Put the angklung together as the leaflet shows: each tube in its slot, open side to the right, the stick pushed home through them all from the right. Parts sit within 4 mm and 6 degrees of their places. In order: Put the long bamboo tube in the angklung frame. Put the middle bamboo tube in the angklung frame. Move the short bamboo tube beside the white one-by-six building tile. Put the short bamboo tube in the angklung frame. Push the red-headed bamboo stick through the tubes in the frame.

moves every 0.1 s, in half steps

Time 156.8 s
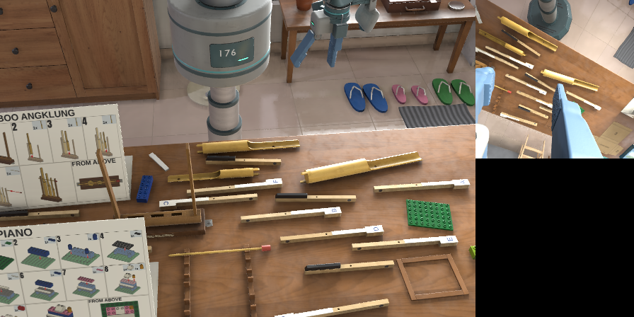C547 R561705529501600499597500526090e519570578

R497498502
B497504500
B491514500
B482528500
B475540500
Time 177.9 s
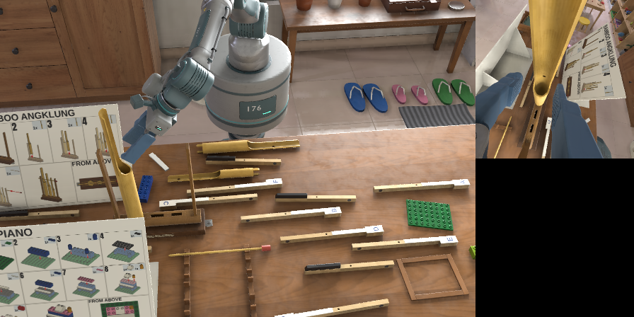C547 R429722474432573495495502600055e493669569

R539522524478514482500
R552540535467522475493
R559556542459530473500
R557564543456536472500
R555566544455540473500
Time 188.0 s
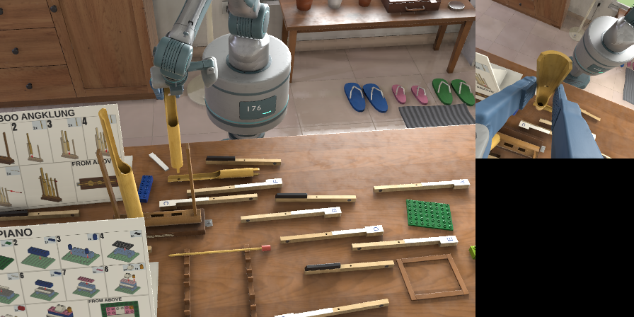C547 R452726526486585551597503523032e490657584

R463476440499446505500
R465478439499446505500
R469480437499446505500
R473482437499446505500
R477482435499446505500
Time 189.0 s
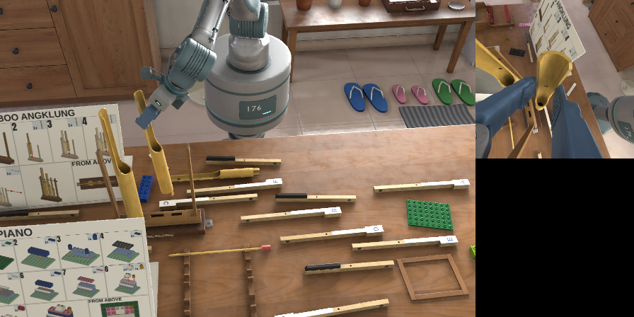C547 R440718492445582518539506592032e494664574

R490488423508448509500
R487490422507448512500
R488494424508450514500
R492504438507460512500
R495510452504470511500
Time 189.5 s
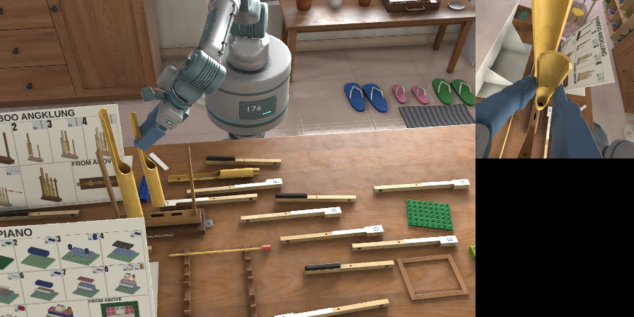C547 R437718474434575501500499600032e496670568

R497510474501482506500
R499504491
R501500502
hold
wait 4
R503496505
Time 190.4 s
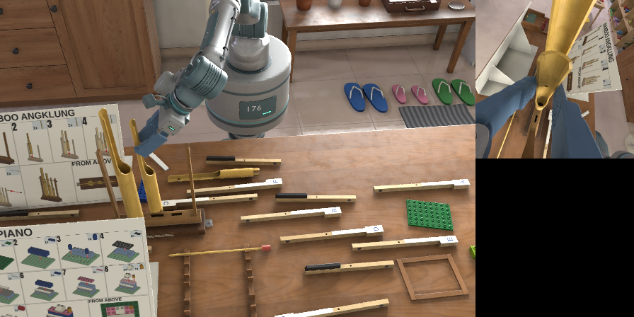C547 R437719471433574497495499600032e496671567

R504496507
hold
hold
hold
R502498503
R502502503
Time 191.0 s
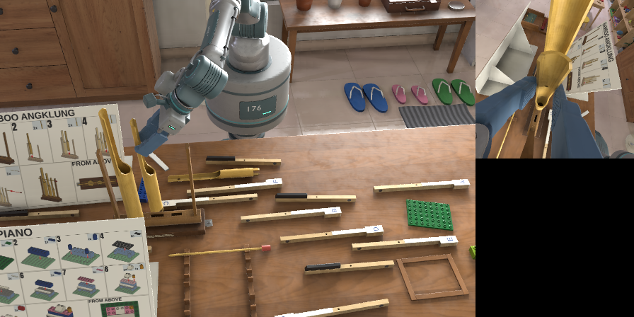C547 R437719472433574497495499600032e496670567

R501504502498502501500
R501508502
R501506502
R502504503500502500500
hold
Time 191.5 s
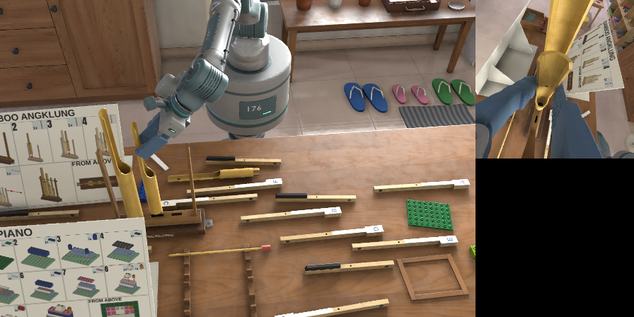C547 R437721471432574498496500600032e496671567

hold
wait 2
R501500502
R501502502
R501504502
R501506502
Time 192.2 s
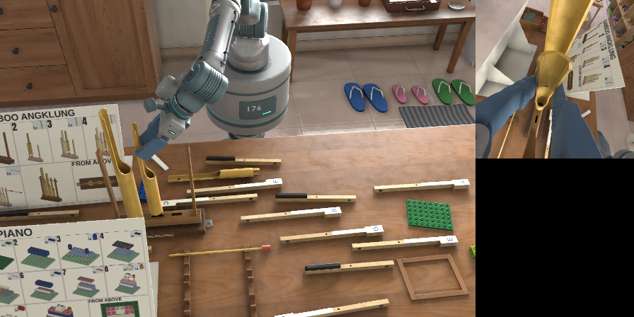C547 R437722471433574498497499600032e496672566

R502508503
R502508503
R502506503
R502508503
R502508503
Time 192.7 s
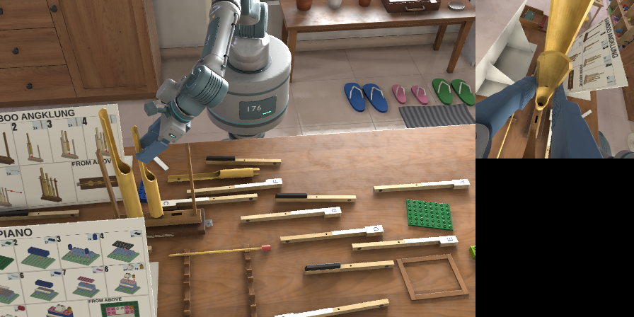C547 R437725471433574498497499600032e496672566

R501508502
R502506503
R502508503
R502504503
R502504503
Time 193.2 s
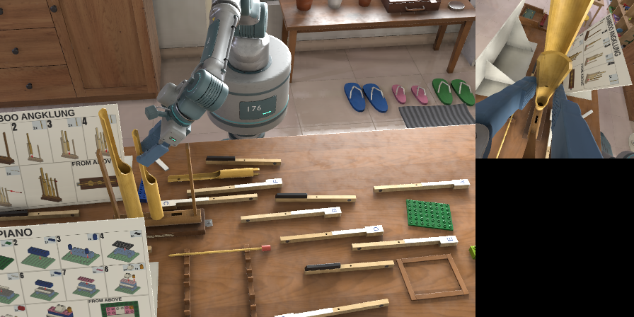C547 R437728471433574498497499600032e496672566

hold
hold
hold
R501498502500500500511
hold
hold
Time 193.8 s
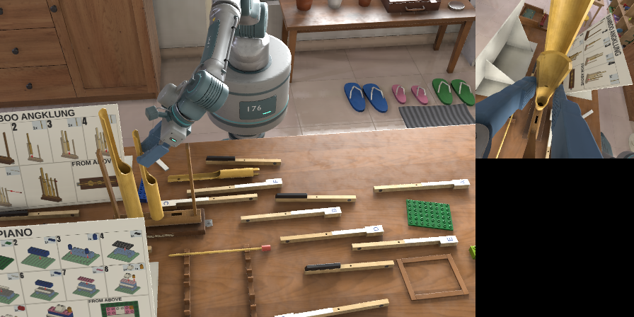C547 R437728471432574498497499600038e496672566

hold
hold
R503494505
R509488508500500500505
R525472511
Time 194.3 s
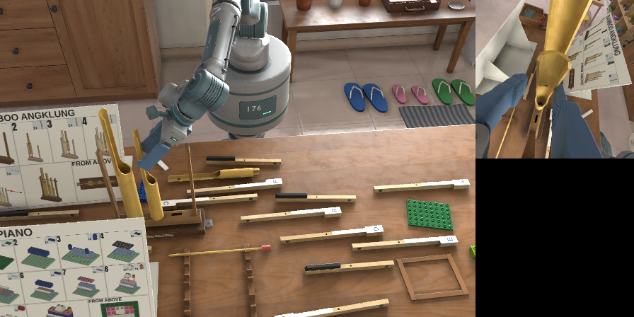C547 R438727472432574498497499600048e496671566

R539456512
R541454511
R532464507
R516480504
R506490503
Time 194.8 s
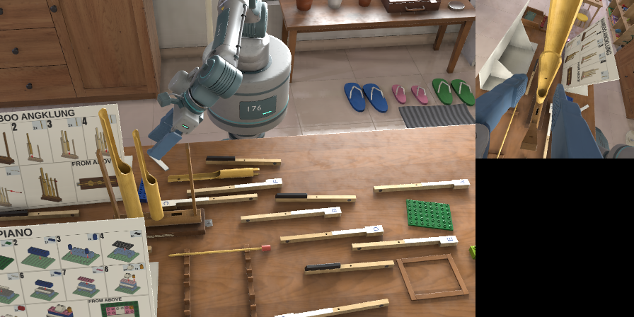C547 R445719473432574498497499600048e500668569

hold
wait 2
R507498512498500497500
R512502525496500489495
R514514552492498474500
R517532573490498462491
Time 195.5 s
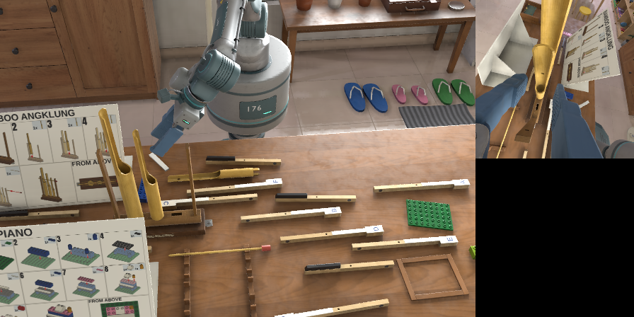C547 R447721477439579496496502600048e499663574

R519552586487496457500
R527570584488496459497
R538582570493496467500
R551586556496496477500
R561588546497496488500
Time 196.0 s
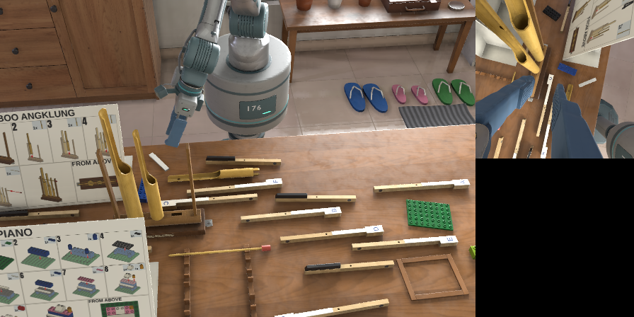C547 R454739495464593487494512599036e497650592

R563590545498498492500
R560590544
R556592546
R556590546
R558590550503500501500
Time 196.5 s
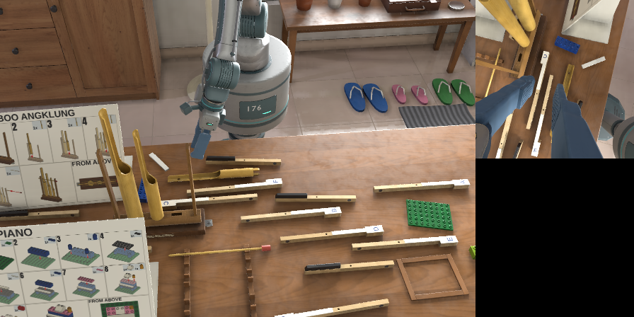C547 R469763506467593486494513599036e501649593

R559588551507498500500
R562586552511498503500
R560584549512498505500
R558584545513500506500
R545574534512500505500
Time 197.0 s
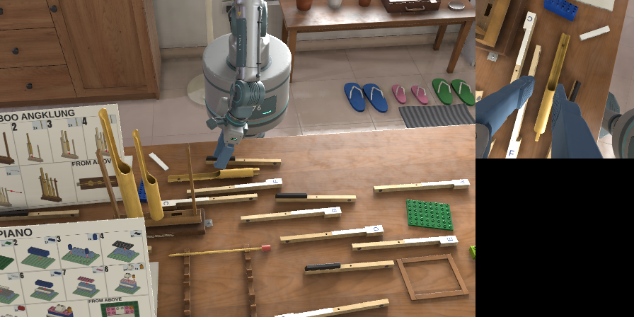C547 R483786518464593493493505600036e508654585

R530560524509500504500
R514536513
R506516506
hold
hold
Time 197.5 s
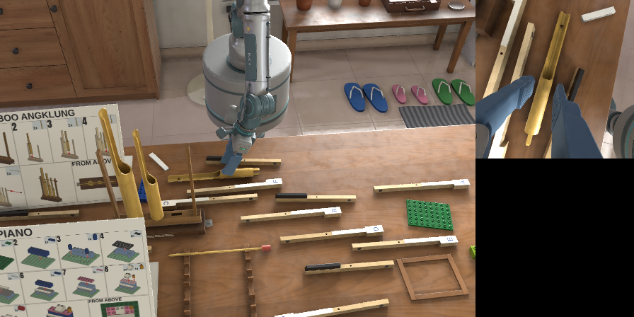C547 R487795521462593497493500600036e510658579

hold
hold
hold
R498498501
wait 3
R500504500
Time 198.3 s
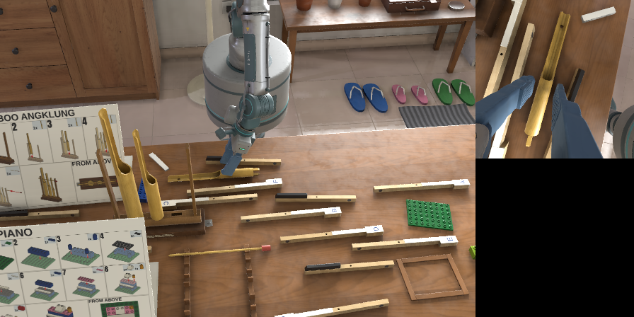C547 R487795521463593497493500600036e510658579

R502510499500500500497
R501520497
R500524496500500500496
R498526497
R501520497
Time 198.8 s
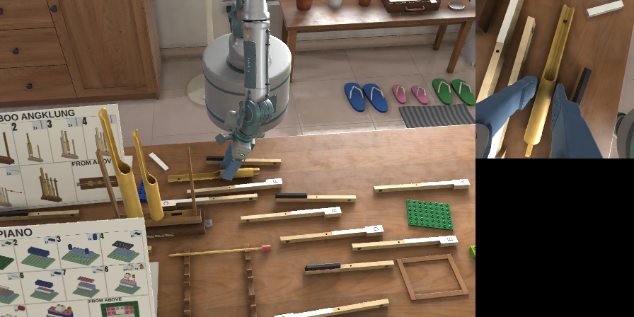C547 R487800519463593497493500600032e510662575

R502514499
R502508499
R500506500
hold
hold
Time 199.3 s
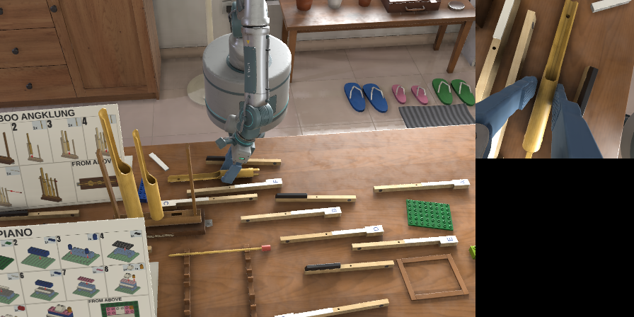C547 R487803519463593497493500600032e510664573

R501498502498498501468
hold
R501498502500500500500
hold
hold
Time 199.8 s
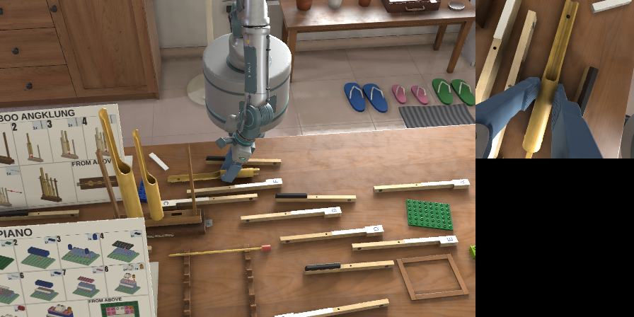C547 R487803519462593497492500600026e510664573

hold
R501496502
R501490502
R501482502
R499468503
R500458504
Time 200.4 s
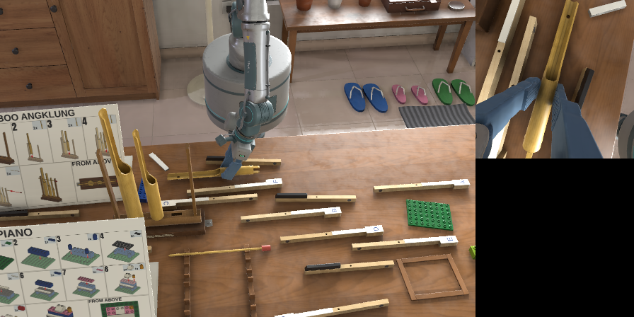C547 R487799519463593497492500600026e510662575

R501460502
R501472502
R500486500500500500500
R501492502
hold
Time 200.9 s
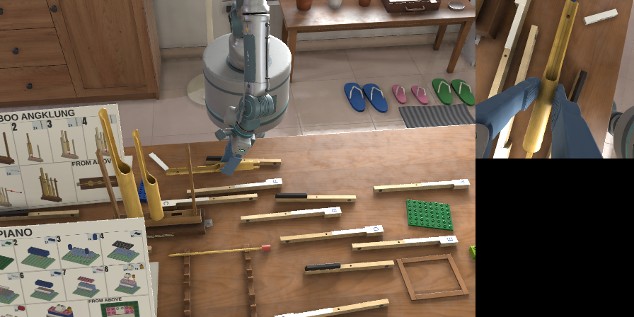C547 R487794519463593497492500600026e510659578

hold
hold
R493492504498506501500
R486486508497512499500
R470478512497524499500
R457474518497536499500
